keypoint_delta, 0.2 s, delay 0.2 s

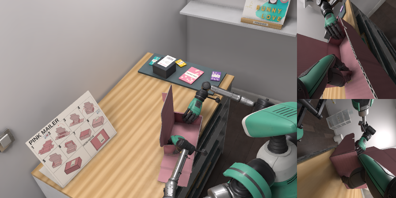R 118 1290 1156, -56 82 -12, -13 -23 -96, 8, tips 14 31 124, 20 53 125, 4 54 125, -13 55 121, -27 58 109. L 31 1294 960, -39 92 8, -13 3 -99, 0, tips 13 -36 125, 21 -50 126, 5 -49 124, -12 -49 121, -27 -50 109. Base. Camera 2173, -6 69 72, 100 8 0

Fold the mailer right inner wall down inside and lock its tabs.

R546509459497497519491500536t502506499i500499500m500500501r500500500l500500500 L503508493502501510508501509t503481494i499509496m500501499r500500500l500500500 B500500500
